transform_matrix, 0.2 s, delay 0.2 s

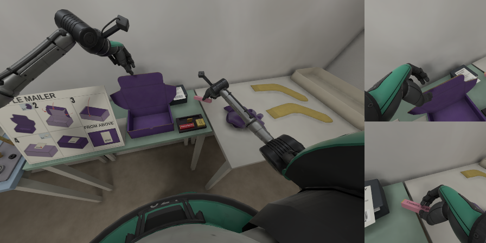R 617 -298 74, 27 29 -92, 66 -75 -4, 12, tips 16 35 124, 23 60 125, 6 63 126, -10 42 57, -22 41 51. L 618 71 307, 10 -27 -96, -99 2 -11, 29, tips 15 -25 124, 24 -68 126, 6 -69 125, -10 -40 66, -21 -39 59. Base. Camera 96 -19 577, 59 -16 -79, -24 -97 1
right matrix: 0.702 0.657 0.274 0.617 0.592 -0.753 0.288 -0.298 0.396 -0.040 -0.917 0.074; gripper: 0.012; thumb: 0.016 0.035 0.124; index: 0.023 0.060 0.125; middle: 0.006 0.063 0.126; ring: -0.010 0.042 0.057; little: -0.022 0.041 0.051
left matrix: -0.045 -0.994 0.104 0.618 -0.964 0.016 -0.265 0.071 0.262 -0.112 -0.959 0.307; gripper: 0.029; thumb: 0.015 -0.025 0.124; index: 0.024 -0.068 0.126; middle: 0.006 -0.069 0.125; ring: -0.010 -0.040 0.066; little: -0.021 -0.039 0.059
base: 0.000 0.000 0.000

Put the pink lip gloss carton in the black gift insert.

right matrix: 0.524 0.830 0.191 0.597 0.750 -0.556 0.358 -0.280 0.403 -0.045 -0.914 0.074; gripper: 0.000; thumb: 0.013 0.048 0.120; index: 0.023 0.056 0.123; middle: 0.005 0.052 0.121; ring: -0.010 0.042 0.056; little: -0.021 0.042 0.051
left matrix: -0.045 -0.994 0.104 0.619 -0.964 0.016 -0.265 0.071 0.261 -0.112 -0.959 0.307; index: 0.023 -0.068 0.126
